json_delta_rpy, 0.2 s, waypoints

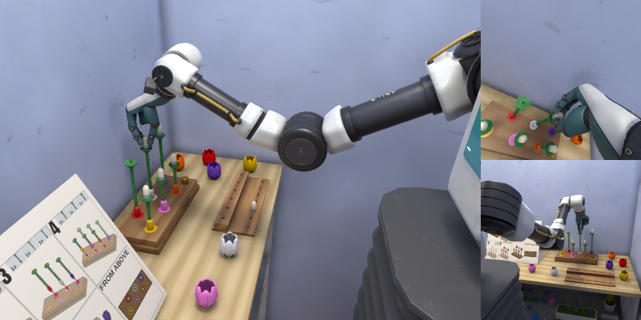R 672 -296 210, 0 0 -100, 99 -15 0, 6, tips 15 34 124, 24 54 126, 6 57 125, -10 41 61, -21 40 55. Base. Camera 292 452 597, 16 -86 -48, -98 -20 3

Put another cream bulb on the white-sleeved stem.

{"arm": {"position": {"x": -0.1, "y": 0.1, "z": 0.5}, "thumb": {"thumb_x": 0.0, "thumb_y": -1.6, "thumb_z": 0.0}, "index": {"index_x": 0.0, "index_y": 0.6, "index_z": 0.1}, "middle": {"middle_x": 0.0, "middle_y": 0.5, "middle_z": 0.0}, "ring": {"ring_x": -0.2, "ring_y": 0.3, "ring_z": 0.0}, "little": {"little_x": 0.4, "little_y": 0.0, "little_z": 0.1}}}
